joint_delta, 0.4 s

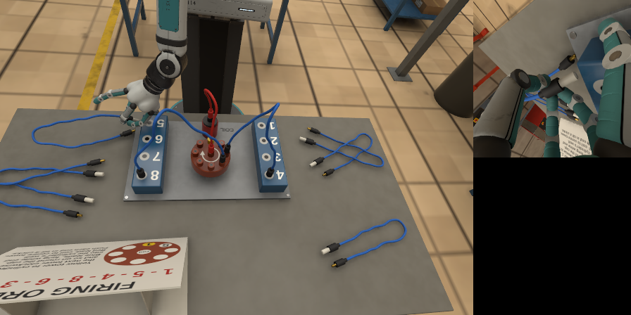R joints 9 43 121 -92 34 62, 516 -216 880, 16 -59 -79, 97 26 0, 17, tips 0 -17 146, 89 -30 145, 9 13 146, -10 14 146, -89 -29 145. Torso joints 755. Base. Camera 1055 63 1537, -54 9 -84, -2 99 12

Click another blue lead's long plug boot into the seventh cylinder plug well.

R487501505503505514485t500512493i500501500m498491496r503490495l500500500 B500500500
